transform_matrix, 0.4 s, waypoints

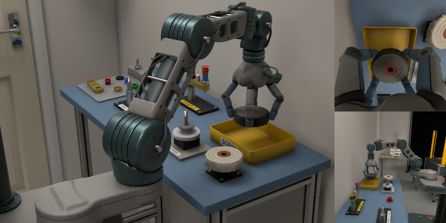R 650 212 101, -1 0 -100, -79 61 1, 93, tips 0 -56 157, 56 0 157, 0 56 157, -56 0 157. Base. Camera -142 -1010 746, 37 84 -40, 91 -41 -3
matrix: -0.610 -0.793 -0.008 0.650 -0.793 0.610 0.001 0.212 0.004 0.006 -1.000 0.101; gripper: 0.093; thumb: 0.000 -0.056 0.157; index: 0.056 0.000 0.157; middle: 0.000 0.056 0.157; ring: -0.056 0.000 0.157
base: 0.000 0.000 0.000

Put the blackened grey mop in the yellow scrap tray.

matrix: -0.612 -0.791 0.000 0.650 -0.791 0.612 -0.001 0.214 0.000 0.000 -1.000 0.089; gripper: 0.078; thumb: 0.000 -0.027 0.149; index: 0.012 0.000 0.143; middle: 0.000 0.013 0.143; ring: -0.012 0.000 0.143
